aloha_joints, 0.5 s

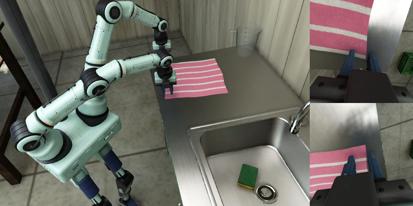R joints -65 77 -2 39 -1 75 118, 217 393 940, -12 15 -98, -80 -60 0, 31. L joints 112 9 37 101 -6 51 -127, 53 600 938, 0 0 -100, -80 -60 0, 31. Torso joints 330. Camera 792 -337 1733, -50 54 -68, 80 59 -12
[1.951, 0.150, 0.646, 1.770, -0.108, 0.895, -2.213, 0.33, -1.136, 1.340, -0.039, 0.685, -0.019, 1.307, 2.053, 0.33, 0.330]

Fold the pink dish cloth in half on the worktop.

[1.932, 0.181, 0.636, 1.790, -0.136, 0.851, -2.191, 0.24, -1.139, 1.365, -0.049, 0.692, -0.027, 1.286, 2.057, 0.23, 0.330]
